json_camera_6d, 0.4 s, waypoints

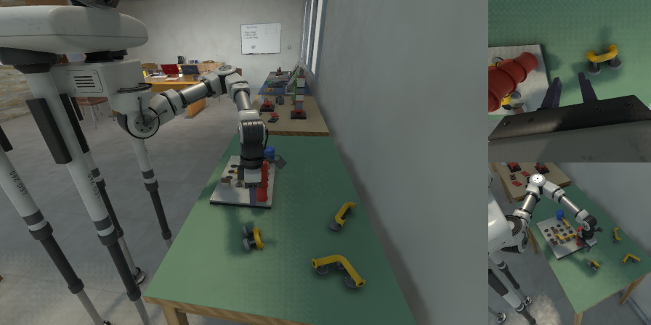R 28 112 713, 3 88 48, 0 48 -88, 34. Base. Camera 538, -3 -88 -47
{"arm": {"position": [0.028, 0.112, 0.713], "rotation": [0.999, -0.031, -0.015, 0.001, 0.477, -0.879], "gripper": 0.034}, "base": [0.000, 0.000, 0.000]}

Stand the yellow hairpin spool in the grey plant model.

{"arm": {"position": [0.029, 0.133, 0.724], "rotation": [0.999, -0.034, -0.018, 0.000, 0.473, -0.881], "gripper": 0.034}, "base": [0.000, 0.000, 0.000]}
